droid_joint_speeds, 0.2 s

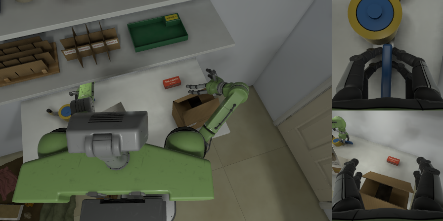R joints 43 -20 85 60 109 -135 83, 512 -320 380, 61 55 -57, 67 -74 0, 126, tips 18 -74 146, 18 74 147, -18 74 147, -18 -74 146. L joints 13 40 23 6 -2 -94 -129, 557 430 33, -23 44 -87, 89 45 0, 15, tips 18 15 146, 18 -17 146, -18 -17 146, -18 15 146. Torso joints 804. Base. Camera -96 -126 1335, 42 -2 -91, -1 -100 1

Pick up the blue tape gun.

[0.01, -0.03, -0.05, 0.04, -0.03, 0.03, -0.07, 0.00, 0.000, 0.000, 0.000, 0.000, 0.000, 0.000, 0.000, 0.000, 0.000, 0.000, 0.000, 0.000, -0.01, -0.52, 0.54, 0.46, 0.26, -0.55, 0.07, 1.00, 0.000, 0.000, 0.000, 0.000, 0.000, 0.000, 0.000, 0.000, 0.000, 0.000, 0.000, 0.000, 0.025, 0.000, 0.000, 0.00]
